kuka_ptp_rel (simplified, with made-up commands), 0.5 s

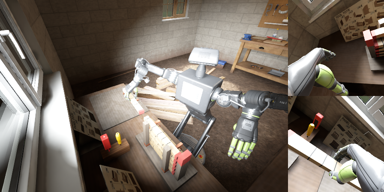R joints 122 64 -98 119 78 -88 68, 456 -278 298, 0 0 -100, 97 -24 0, 30, tips 15 25 124, 23 70 125, 7 70 125, -10 42 56, -22 42 51. L joints 7 110 24 117 96 -82 48, 386 382 361, -1 0 -100, -97 -26 0, 96, tips 15 12 123, 21 -106 124, 4 -106 125, -13 -107 122, -28 -104 102. Torso joints 407. Base. Camera 904 389 896, -52 -62 -59, -75 67 -3

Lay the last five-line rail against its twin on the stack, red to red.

R: PTP_REL {A1 3.93, A2 -22.03, A3 2.27, A4 -0.55, A5 7.23, A6 -4.47, A7 19.67}
R: GRIP(14.8)
L: PTP_REL {A1 -0.02, A2 0.06, A3 0.03, A4 -0.03, A5 0.05, A6 0.01, A7 -0.01}
